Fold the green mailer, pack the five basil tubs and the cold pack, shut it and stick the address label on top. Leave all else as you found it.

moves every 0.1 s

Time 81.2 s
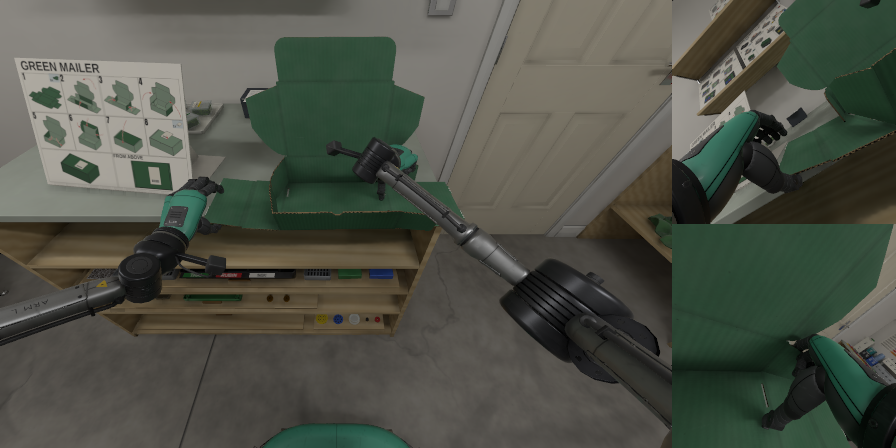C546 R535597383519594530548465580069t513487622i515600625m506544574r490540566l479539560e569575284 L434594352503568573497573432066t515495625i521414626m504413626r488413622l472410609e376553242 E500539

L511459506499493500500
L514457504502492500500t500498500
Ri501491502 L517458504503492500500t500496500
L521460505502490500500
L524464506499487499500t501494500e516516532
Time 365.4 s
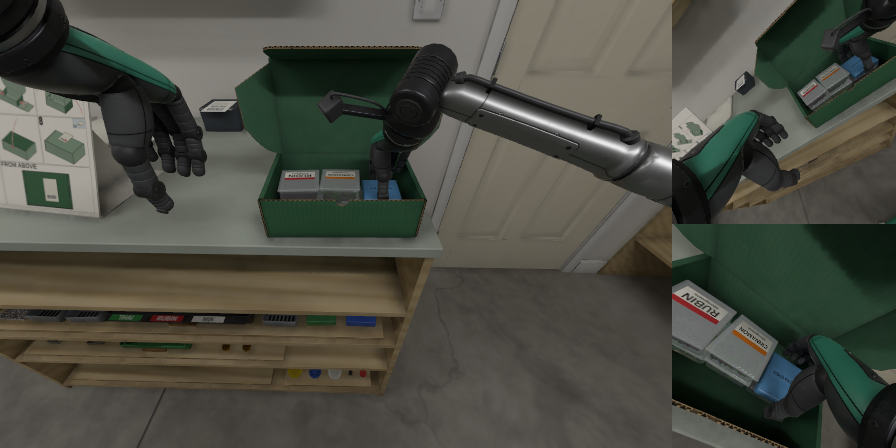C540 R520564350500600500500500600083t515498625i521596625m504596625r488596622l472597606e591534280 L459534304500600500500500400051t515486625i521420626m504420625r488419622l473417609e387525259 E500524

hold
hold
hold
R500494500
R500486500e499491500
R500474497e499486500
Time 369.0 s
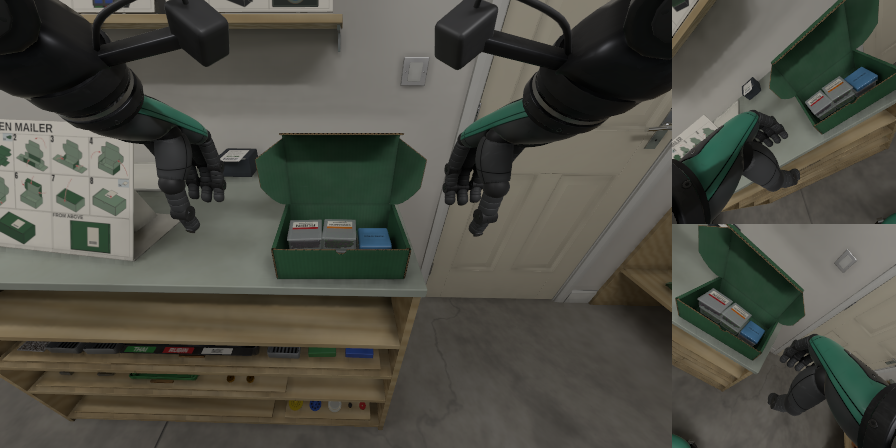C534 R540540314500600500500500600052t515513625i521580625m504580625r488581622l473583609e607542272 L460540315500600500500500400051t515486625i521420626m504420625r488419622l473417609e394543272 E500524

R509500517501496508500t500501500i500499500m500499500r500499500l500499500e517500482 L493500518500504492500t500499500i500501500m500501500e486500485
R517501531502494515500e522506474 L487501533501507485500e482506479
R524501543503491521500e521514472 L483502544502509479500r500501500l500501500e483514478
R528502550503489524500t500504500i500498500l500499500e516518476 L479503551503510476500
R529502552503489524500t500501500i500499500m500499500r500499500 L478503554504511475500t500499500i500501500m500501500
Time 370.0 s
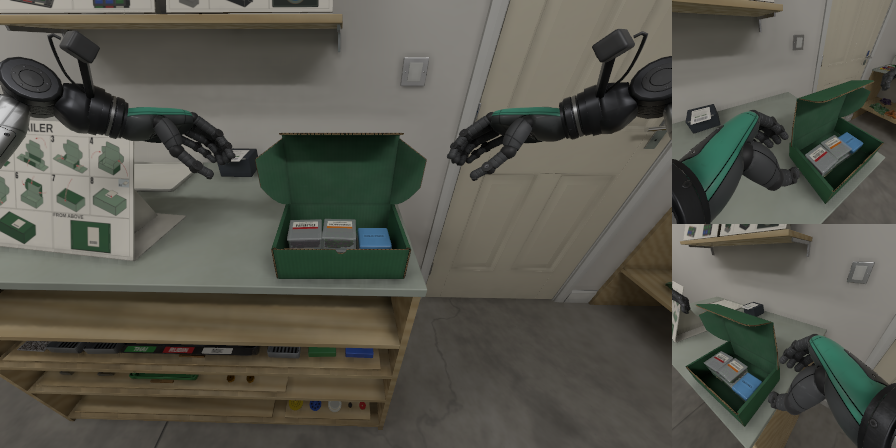C534 R558541358433574496473481594048t515515625i521578625m504579625r488579622l473581609e609555267 L447541359567574494472518406047t515484625i521422626m504421625r488421622l473419609e395557270 E500524

R503505545503491524500 L500506545503510476500
R498505539502492520500 L505505538502508479500
R493504530500495515500 L510504530499506485500
R490502524498496511500 L511502524497504489500
R484499520496497508500 L518500519496503493500
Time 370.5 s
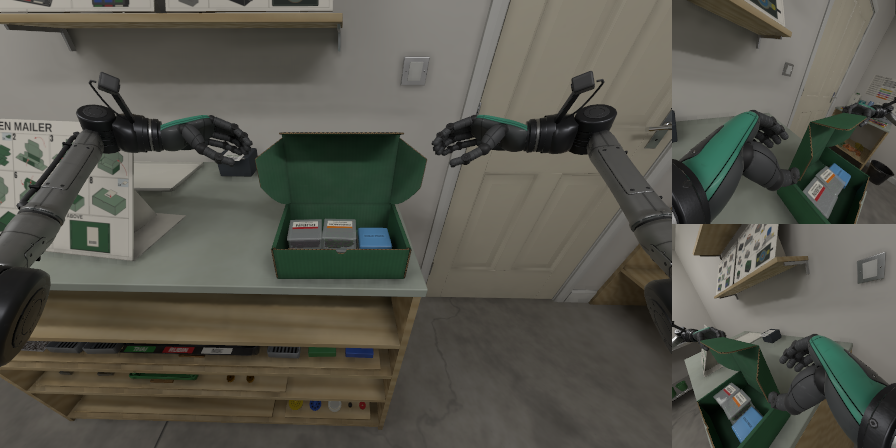C534 R556542376414549486469471590048t515515625i521578625m504579625r488579622l473581609e590550283 L450542378586548484467529410048t515485625i521422626m504421625r488421622l473419609e415549285 E500524

R473497517493499504500 L528498516494501496500
R466497513493500501500 L535496511493500499500
R466496506 L534495505
R470496500501501500500 L529495499501500501500
R476497495504501500500 L524498495504500500500
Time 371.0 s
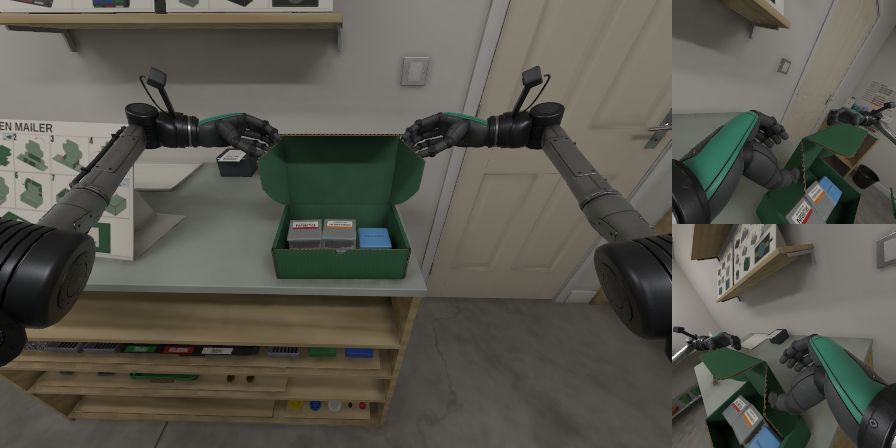C534 R540541381412544482469476592048t515515625i521578625m504579625r488579622l473581609e581547288 L465541382587544479466523409048t515485625i521422626m504421625r488421622l473419609e425544290 E500524

R481499491507500500500 L519499491507499499500
R487501486511500500500e515528487 L513501486511499499500e483534487
R491504481514500500500t501501500 L507503482514500500500e481534483
R495507477516500500500 L503506478516500500500
R498510476518499500500 L501510477518500499500
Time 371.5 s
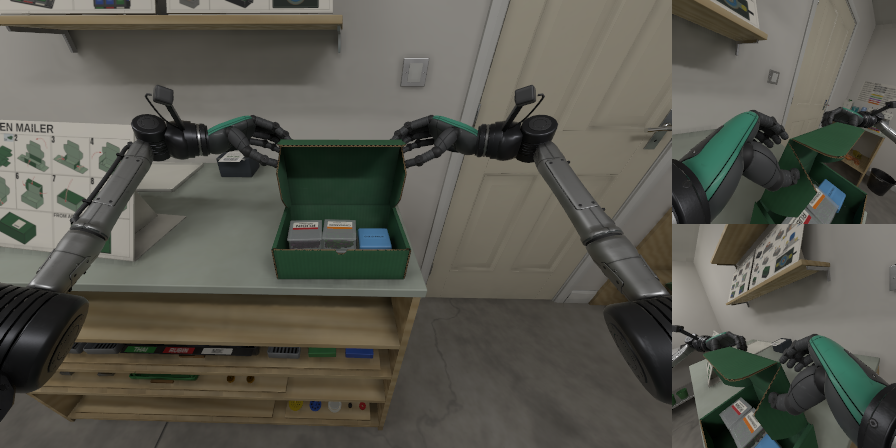C534 R534542374413548492469458585048t515515624i521578625m504579625r488579622l473581609e588562281 L472542375587548489467541415048t515485625i521422626m504421625r488421622l473419609e417562283 E500524

R499512477519499500500 L500512477519501499500
R499514478519499500500 L500513478519501499500t501499500
R499515478519499499500 L499514479519501500500
R500516480519499499500 L499515480519501500500
R500517482518498499500 L499516482519501500500
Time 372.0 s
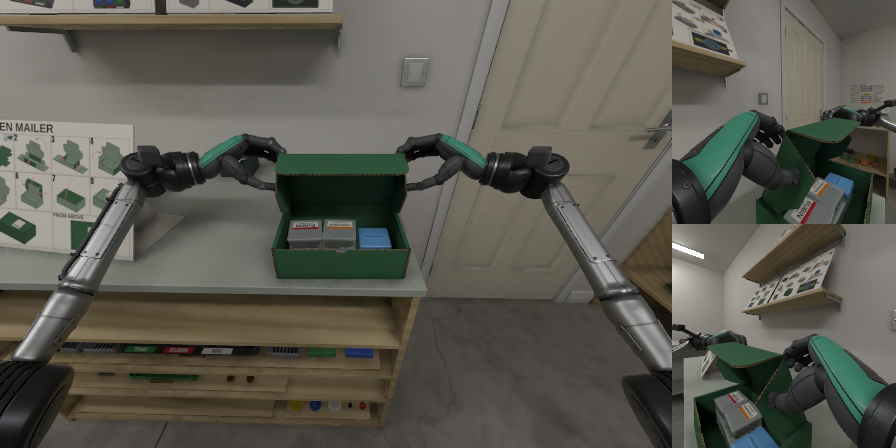C534 R534549364413549508468432566049t515515624i521580625m504579625r488579622l473581609e592578269 L471549364587549505466568435048t515485625i521422626m504421625r488421622l473419609e413578272 E500524

R499518483518498499500t500499500m500501500r500501500l500501500 L500517484519501501500t500500499i500499500m500499500r500499500l500499500
R499519485519498498500 L500518485518501501500
R499520486519498497500t500498500 L500518486518501502500t500501500i500499500r500498500
R500519487518498495500 L499518487518502504500t500502500r500499500
R501517489516498494500 L499516489516502506500
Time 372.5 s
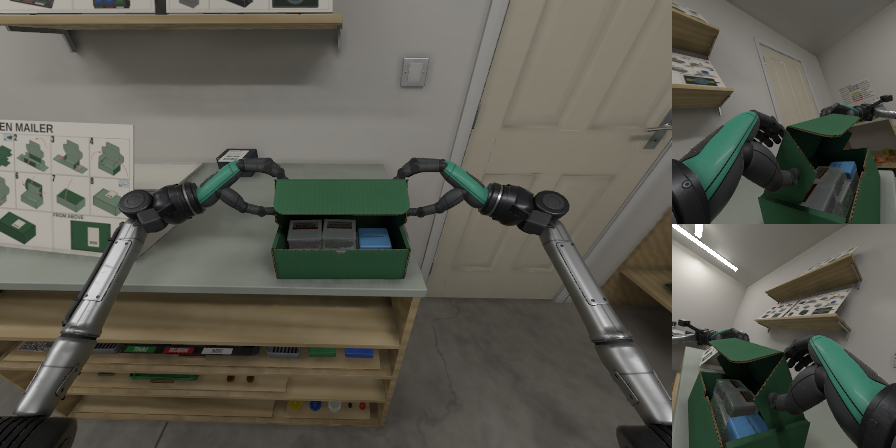C534 R534558356415548523463416539051t515514624i521581625m504579625r488580622l473582609e590588261 L471558357585548520462584461050t515486624i521420626m504421625r488420622l473418609e415589264 E500524

R501513492512498494500 L499512492513502505500t500501500
R501509495508498496500 L499508495509502504500
R500505498 L500504498
hold
Ri499496500 L500500500
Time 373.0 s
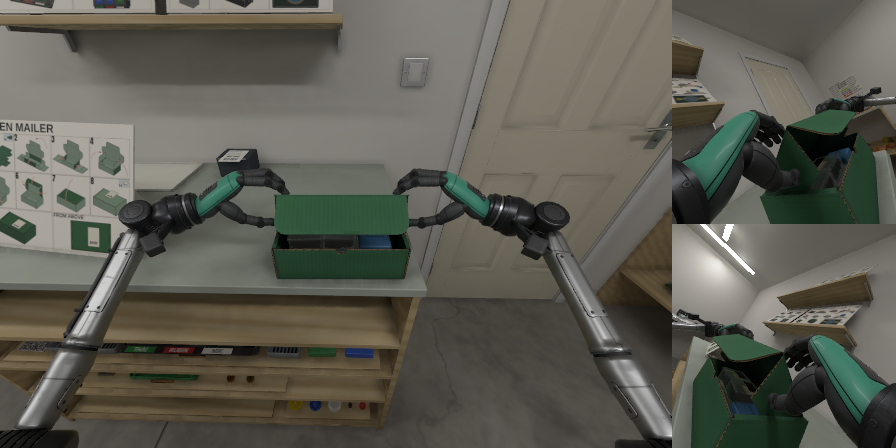C534 R535562354417549528458414527052t515513624i521581625m504579625r488580622l473582609e589590259 L471562355583549525457586474051t515487624i521420626m504421625r488420622l473418609e416590262 E500524

hold
L496498501498500500500t500501500i501500499m500499500r500499500l500499500
Ri500496500 L488494502495500502500
L482488502492498504500t500502500i500498500m500497500r500497500l500497500
L481482500488494506500r500498500
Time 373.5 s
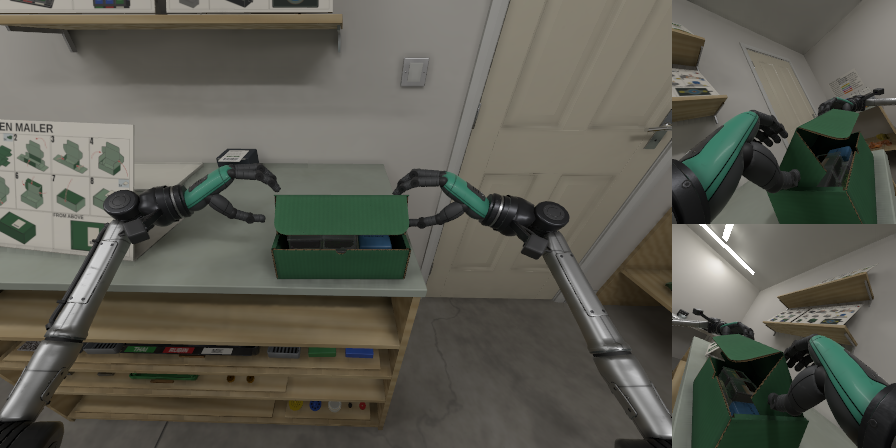C534 R535562354417549527458414527052t515513624i520580626m504579625r488580622l473582609e589590259 L466559355581555522454582466054t515488624i521419625m504419625r488418622l473416609e412588263 E500524

Ri500496500 L485477496486489508500t500503500i500497500m500497500r500497500l500497500e468481492
L494473489486484509500i500498500
Ri501496500 L502471485487480509500t500503500i500497500m500497500r500497500l500498500
L507471483487479509500l500498500
L511474484487479508500t500500501i499500500m501500500r500501500l500501500
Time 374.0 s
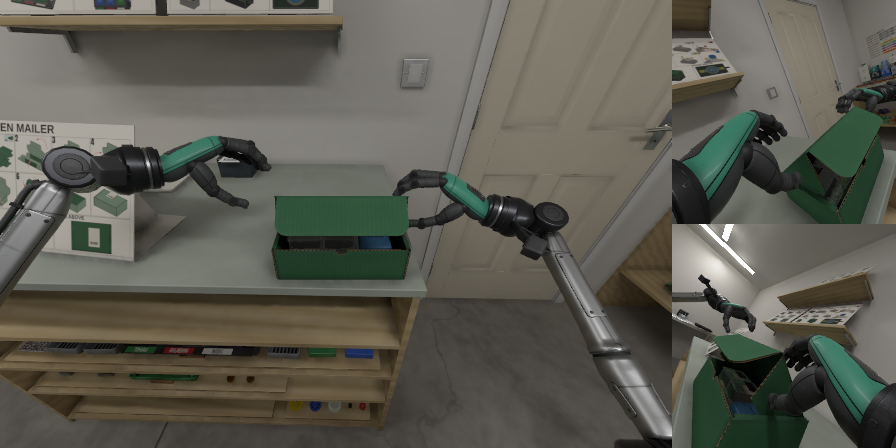C534 R535562354417549527458414527051t515513624i521580626m504579625r488580622l473582609e589590259 L464547349562573528458561433061t515491624i521415625m504415625r488414622l472412609e395576258 E500524

Ri500496499 L520480488486479508500t500499500i500501500m500501500r500501500l500501500
L531487492486479508500t500498500m500500501r500503500l500503500
L542493497486479508500t500494500i500503500m500501500
L550497499487478508500t500497500i500504500m500504500r500503500l500503500
L554499500487478509500t500496500i500502500m500502499
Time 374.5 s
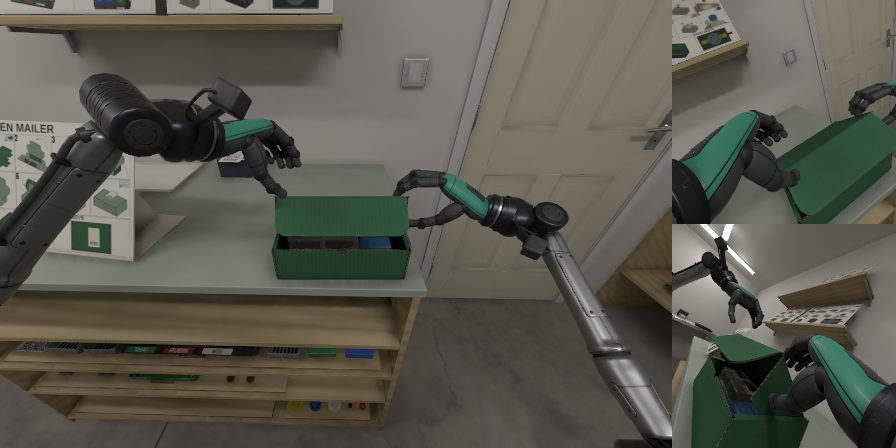C534 R534562354417549527457414527051t515513624i521579625m504579625r488580622l473582609e589590259 L483544346539588527482536409053t515487624i521419625m504418625r488418622l473417609e400564272 E500524

L551502499488480509500t501500500i500501500m500501500r500501500l500501500
L541508499490484507500t500501500i500501500m500501500r500501500
R501500500i500497500m500501500r500501500l500501500 L528515499493489505500t500501500
R502499500500500499500 L513522499498495503500
R505497501498500498500 L504523499503499501500
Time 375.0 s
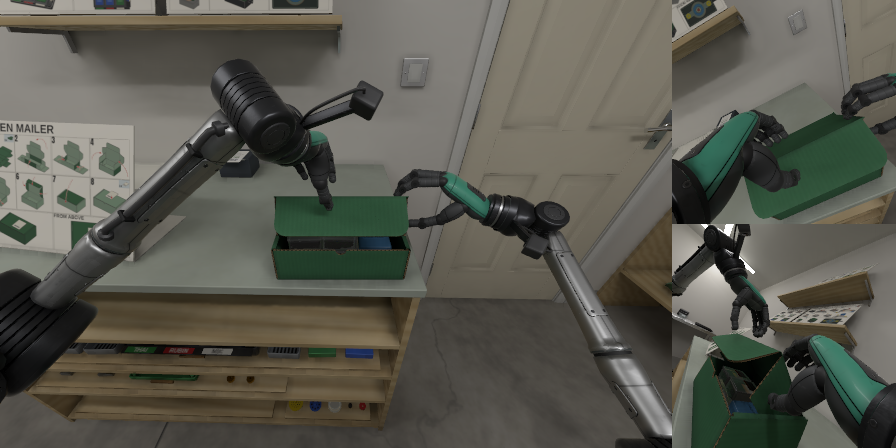C534 R535562354418550527457414528051t515513624i521579625m504580625r488580622l473583609e589590259 L497551346524594523499524403052t515487624i521420625m504419625r488419622l472417609e419559285 E500524

R510494502496500498500i500497500e511490504 L500519500506500500500
R514492503494499498500i500499500r500501500 L500513500509500500500
R516491504494499497500 L500510499510500500500
R516492503494499498500i500502500 L500509499510500500500
R517493502495500498500i500503500 L499509501508500500500
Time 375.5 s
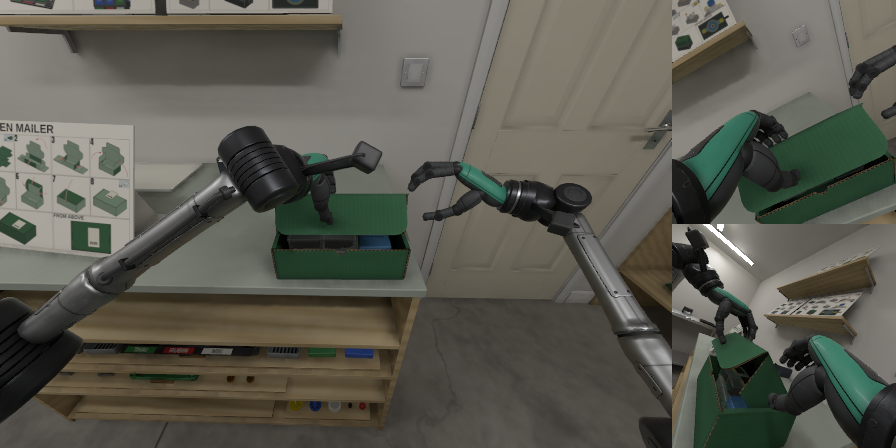C534 R543559356420556521453419535051t515513624i521579625m504580625r488581622l473583609e594584262 L497557346524589538500539408052t515487624i521420625m504419625r488419622l472417609e415565281 E500524

R518494501496500499500 L500508501506500500500
R518495500 L500508501504500500500
R518495500498500500500 L500507501504500500500t499500500m500501500
R517496499497500500500 L500506502504500500500
R516496500 L500507502504500500500
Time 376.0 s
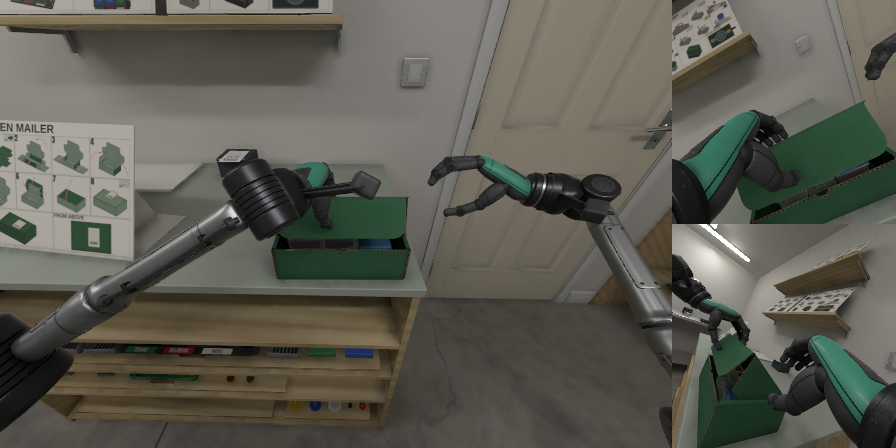C534 R552557356420557518452421540052t515513624i521581625m504580625r488581622l473583609e597580263 L498560347525586546500547412052t515487624i521420625m504419625r488419622l472417609e413568278 E500524

R513497500499500500500 L500509503503500500500
R509497500499500500500 L500511503503500500500
L500513504503500500500t499499500
L499515502e495504495
L499517500498500500500
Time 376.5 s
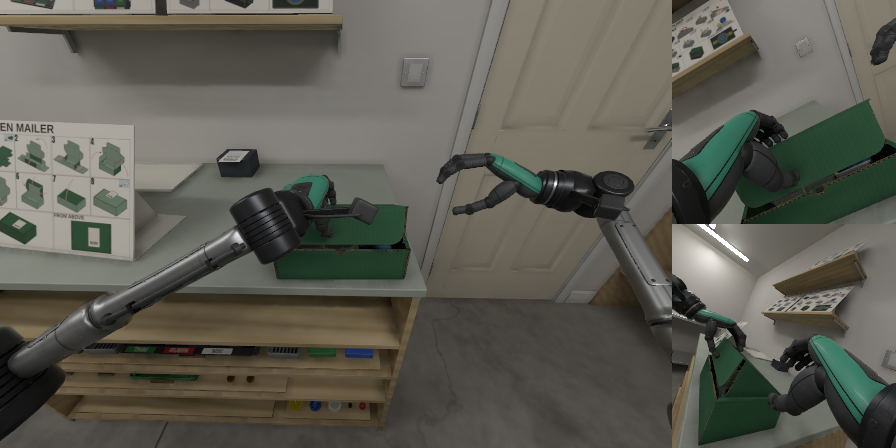C534 R555556356420557517452422540052t515513624i521581625m504580625r488581622l473583609e599578263 L498566348525583549499551414053t515487624i521420625m504419625r488419622l472417609e411571276 E500524

L500515498493499501500t500504500i500495500m500496500r500495500l500495500
L500512495487498505500t500507500i500493500m500493500r500492500l500493500
L500507492484497509500t500505500i500496500m500495500r500494500l500496500
L500502488483495514500t500507500i500493500m499492500r500491499l501497499
L501499486483495515500t500503500i500497500m499497500r500495500l500498499
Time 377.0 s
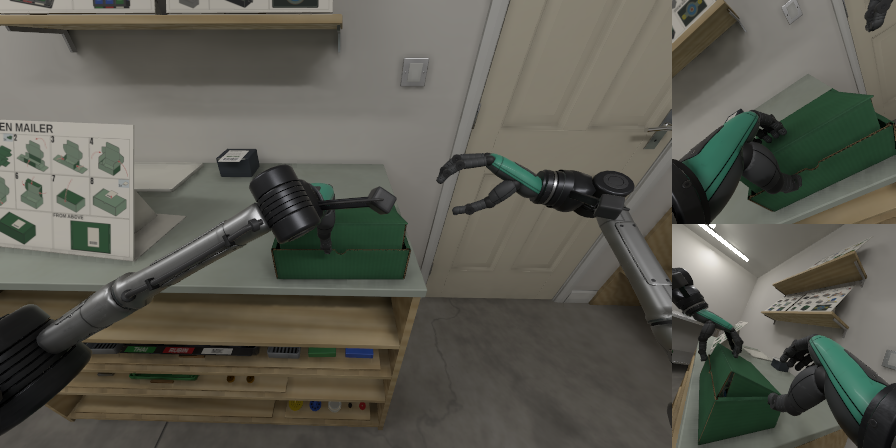C534 R555556355420558517452422540052t515513624i521581625m504580625r488581622l473583609e599578263 L497570343509595530499530405072t515495624i521410625m504407625r488409621l473410609e416568280 E500524

L503498486480497511500t500507500i500492500m499493500r500493500l500493497
L505501487478499506500t500507500i500493500m500495500
L506504489479500502500i500494500m500496500l500495498e519491509
R500500500 L506508491483500501500
L504510494489500500500i500501500m500503500
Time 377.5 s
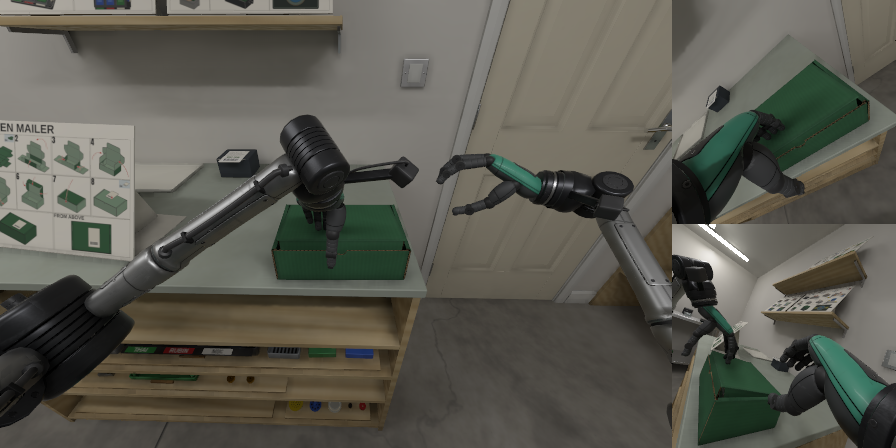C534 R555556356420558517452422540052t515513624i521581625m504580625r488581622l473583609e599579263 L499572336500600497499497400088t515503624i521401625m503398625r488404621l472403606e427562287 E500524

L502511496493500500500i500503500m501505501
L501510498496500500500m501506501
L500508499497500500500m501506501
Lm500506500
Lm500505500
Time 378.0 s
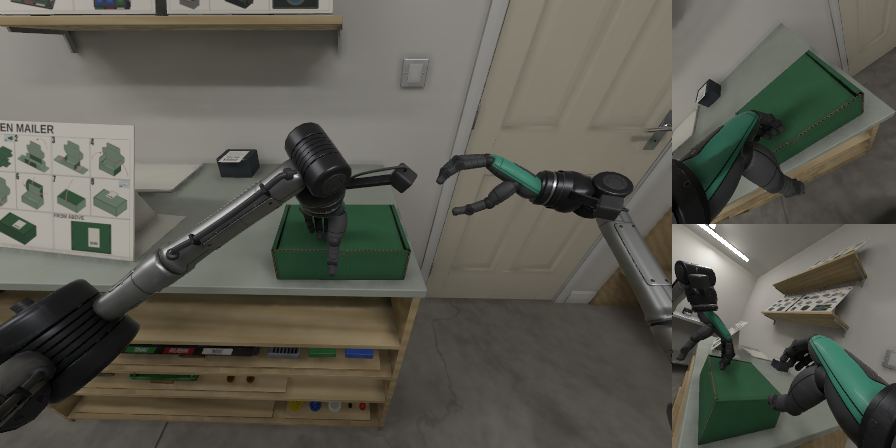C534 R555556356420558517452422540052t515513624i521581625m504580625r488581622l473583609e599579263 L499576336500600491499491400084t515503624i521404625m504404625r488404621l472403606e428564286 E500524

L500501499
Lm500503501
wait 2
L500496500
Rt500498500i500501500m500502500r500501500l500502500 L499490500t500497500i500502500m500503500r500502500l500501501
R500499498499502499500 L497482500501500500500t501496501i500503501m500500499e497486505
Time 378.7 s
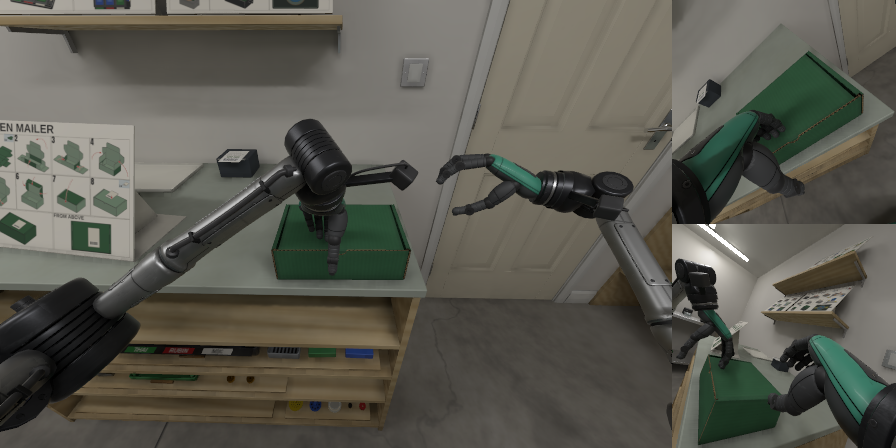C534 R555556356420558517452422540053t515513624i521581625m504581625r488581622l473583609e599579263 L499574335500600491499491400082t515502624i521404625m504407626r488404621l472403606e429563287 E500524

R501498495497504497500t500497500i500502500m500502500r500502500l500502500 L494479500502500500500t501491501i500506501m500501500r500505500l500504502e490479505
R503497488494509493500i500503500m500502500r500503500l500502500 L487480499505500500500t500496500i500504500m500503500l500501500e480479501
R503495483491513489500t500498500m500502500 L480484498507500500500t500499500i500500499m500501500r500505500l500504502e473484495
R503494479489516488500t500497500i500503500m500503500r500503500 L475487497509500500500t500496500i500502500m500503500r500505500l500504502e471491491
R503494478489517487500l500502500 L474487498509500499500t500499499i500503500m500504500l500504501e472496489
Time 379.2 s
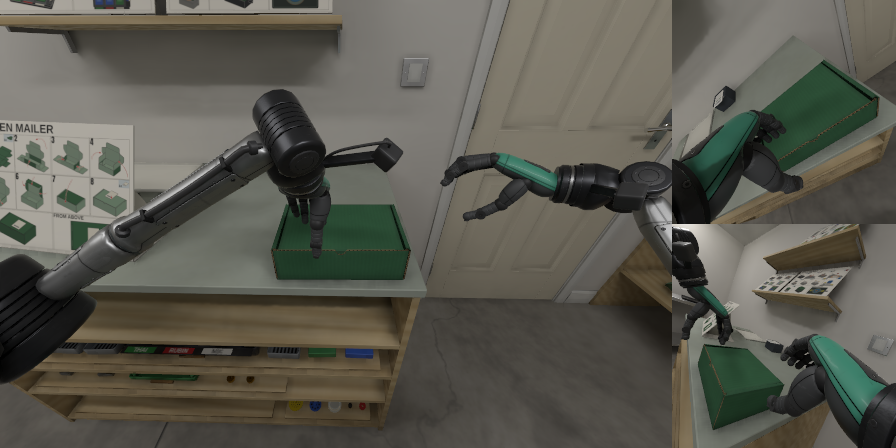C534 R557555350433570522451435558059t515510624i521584625m504584625r488585622l473587609e609576252 L491565335500600501499501400072t515496625i521409625m504409625r488411621l472409608e418555286 E500524

R503495478489518487500t500496500i500504500m500504500r500504500l500504500 L474489498509500499500i500505500m500505500r500505500l500505501
R503495479488518487500i500502500m500502500r500502500l500503500e530465474 L474489498509500500500t500497500i500506500m500505500r500505500l500503500
R503494480488517487500t500496500i500504500m500504500r500504500l500502500 L473490498509499500500t500495500m500505500r500505500l499500499
R504494480488517487500i500502500r500502500l500501500 L473490498509499500500t500492500i500505500m500505500r500505500l499501499
R504494479488517487500t500496500i500504500m500505500r500504500l500503499 L473489498509500500500t500491500i500505500m500505500r500505500l499503498
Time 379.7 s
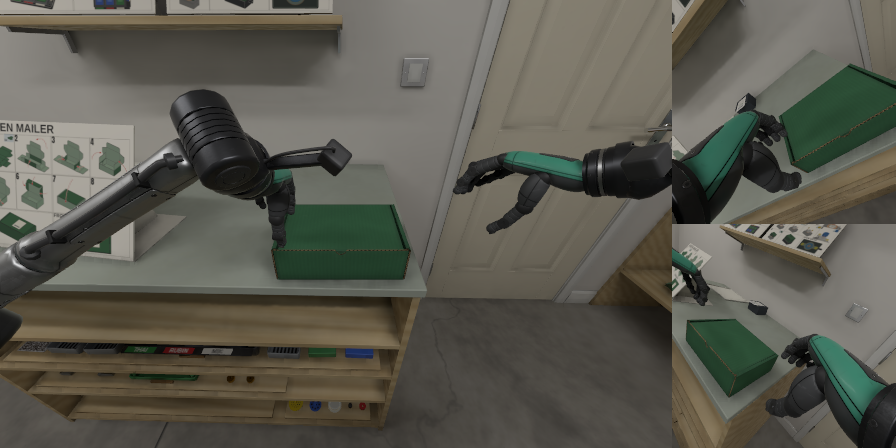C534 R560553339459589523462461584069t515505625i521589625m504589625r488590622l473591609e623559240 L478560335501598518500518402058t515490624i521417626m504417625r488418621l473418611e404555279 E500524

R504495479488518487500m500502500 L474489498509500501500t500494500i500507500m500505500r500505500l499503498
R504495480488518487500t500496500i500504500m500504500r500504500l500504498 L474489498509500501500t500496500i500505500m500505500r500505500l499499498
R504495481488518487500m500502500 L474490498509500500500t500497500i500505500m500507500r500505500l499488499
R504495481488517487500t500496500i500504500m500504500r500504500l500504498 L473490498509500500500t500496500i500505500r500505500l500489499
R504496482488517487500m500503500 L474490499509500500500t500496500i500505500m500505500r500505500
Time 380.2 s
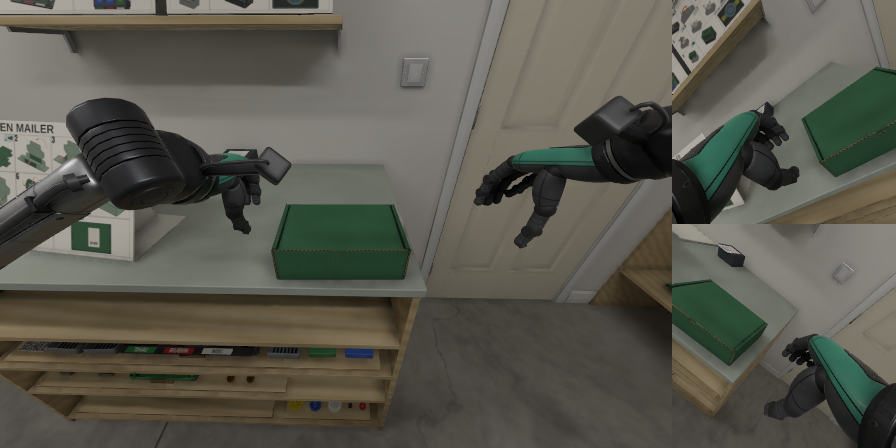C534 R563552327487599511486488598079t515500625i521594625m504594625r488594622l473592608e623551245 L464554334500594534499534406042t515482624i521425626m504426625r488426621l472410609e391554267 E500524

R503496485490514489500 L479491499508500500500t500496500i500505500m500504500
R501497489493510492500 L485494499506500500500t500496500
R501499494496505496500 L492497499m500501500
Rl499503499 Lt500493498i500504499m500502499
R500500499 Lt499500500i500501500m500501500l499501499
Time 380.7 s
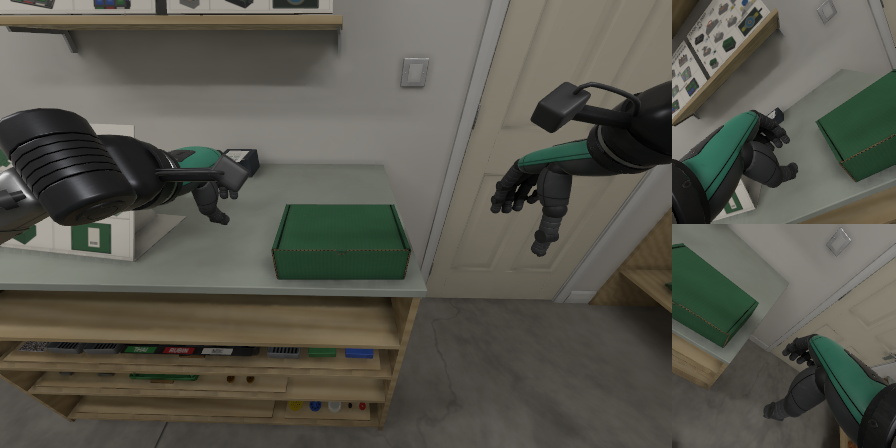C534 R565551322500600501501499600083t515498625i521595625m504596625r488596622l473594607e620550252 L457551334500591542499542409031t515476624i521431625m504429625r488429621l473413610e385553260 E500524

Lt499500500l499514500
Lt500502501l500514499
Li500499500 B505505494
Ll499501499 B514512485
Ll499499500 B524520475
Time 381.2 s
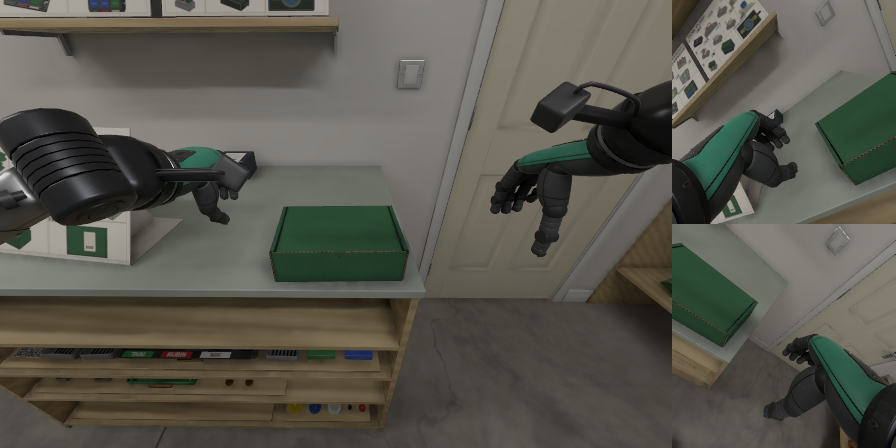C534 R564551322500600502500498600083t515498625i521595625m504596625r488596622l473597606e619551254 L457551335500590543499543410031t515476624i521430625m504430625r488429621l473428609e384553261 E500524

R497501505499500499500 B530526469
R498501504 B534529465
L499500501 B533529465
B530526468
B523520475
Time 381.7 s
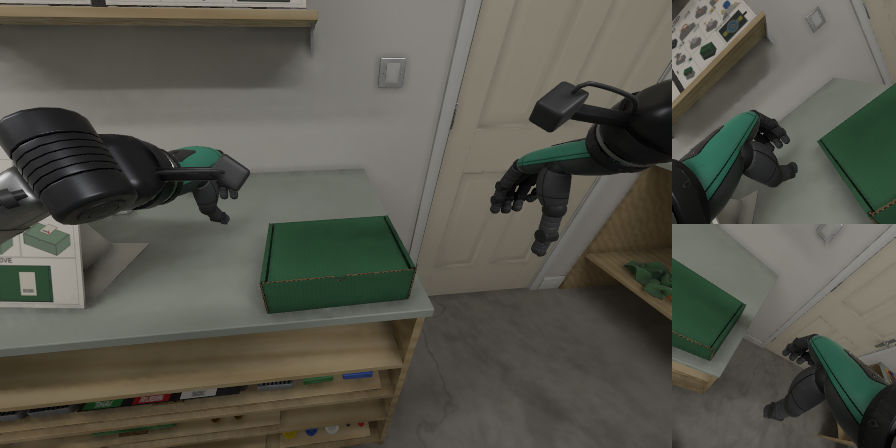C534 R565551322501600500500500600083t515498625i521595625m504596625r488596622l473597606e620550252 L457551334501591542499542409031t515477625i521430625m504430625r488429621l472427609e386553259 E500524

B514512485
hold
hold
hold
hold
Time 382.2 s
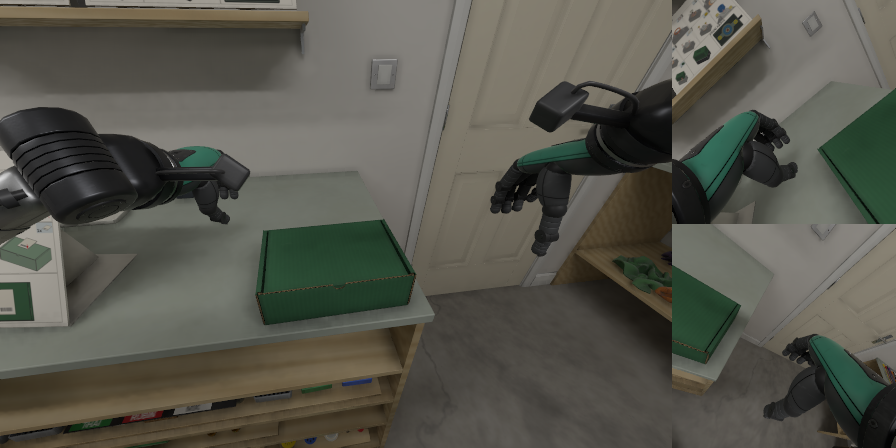C534 R565551322500600501500499600083t515498625i521595625m504596625r488596622l473597606e619550253 L457551335500591542499542409031t515477625i521430625m504430625r488429621l472427609e385553260 E500524

hold
hold
hold
hold
L494500505501499500500
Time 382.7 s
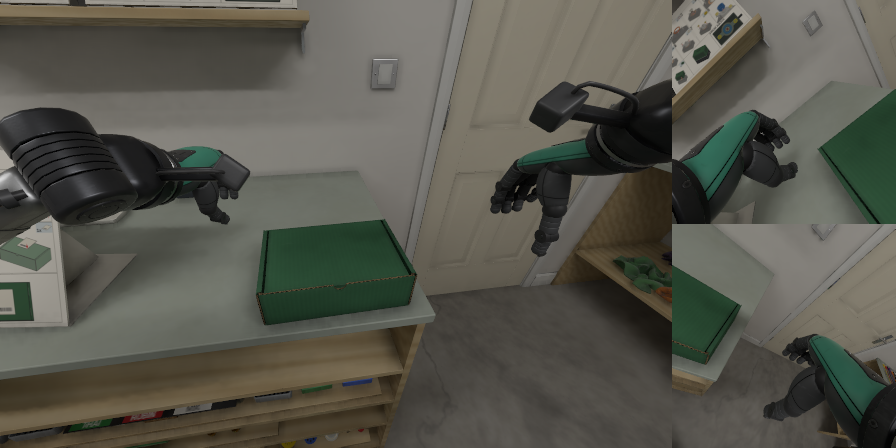C534 R565551322501600501500499600083t515498625i521595625m504596625r488596622l473597606e620550253 L457551334500591542499542409031t515477625i521430625m504430625r488429621l472427609e385553260 E500524

L487502514503497501500
L477503523505496501500
L471504530507495501500
L465504535509493502500
L463505538510492502500
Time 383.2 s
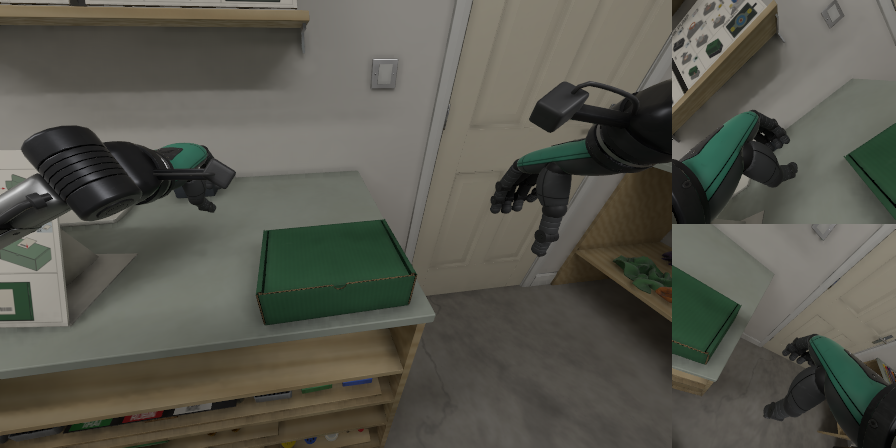C534 R565551322501600501500499600083t515498625i521595625m504596625r488596622l473597606e620550253 L445552348495586550506551414031t515476625i521430625m504430625r488429621l472427609e383554256 E500524

L462506539510492502500
L462506540509493502500
L462506539509493503500e502504502
L462505539510492503500e504505505
L462505539510492502500
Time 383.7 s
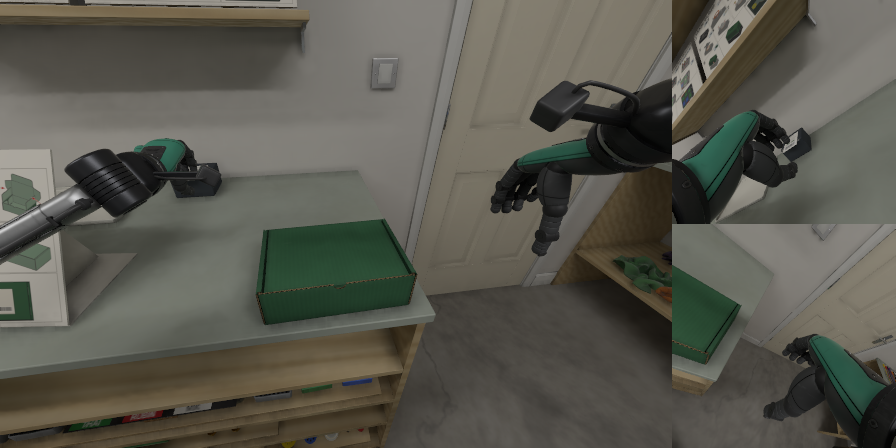C534 R565551322501600501500499600083t515498625i521595625m504596625r488596622l473597606e620550253 L424555369484577562515564425031t515476625i521430625m504430625r488429621l472427609e384556256 E500524

L463505540510493502500
L463505540510493502500
L464506539510493502500
L467509537509493502500
L472512535507494501500
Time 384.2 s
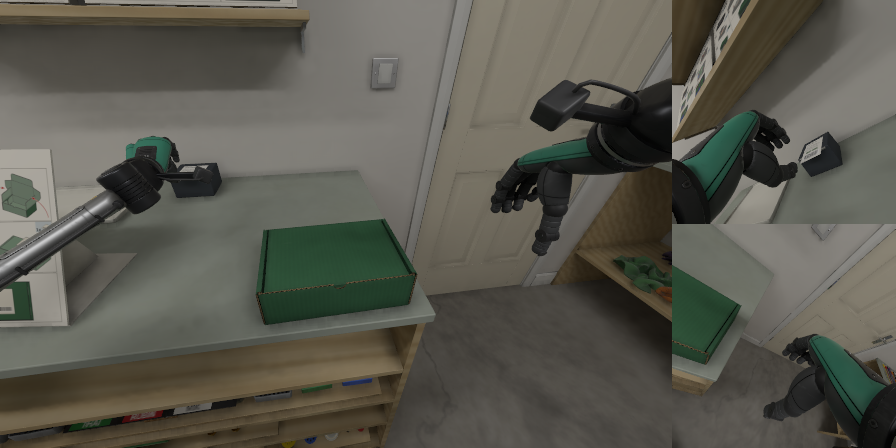C534 R565550322501600501500499600083t515498625i521595625m504596625r488596622l473597606e620550253 L405557390473565571521576438031t515476625i521430625m504430625r488429621l472427609e391562263 E500524

L478517533505496501500
L484521530e520504518
L489523526
L491521523
L494517518
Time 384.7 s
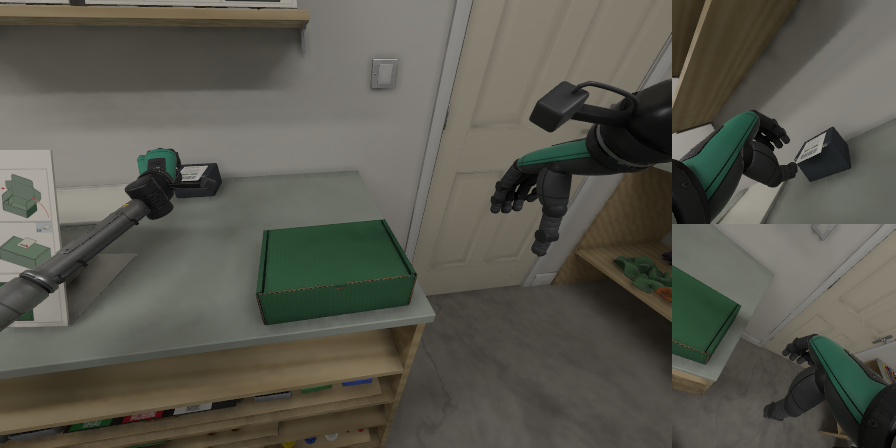C534 R565551322501600501500499600083t515498625i521595625m504596625r488596622l473597606e620550253 L396568406470562573523579442031t515476625i521430625m504430625r488429621l472427609e401564272 E500524

L497512512
L499505506
hold
hold
hold
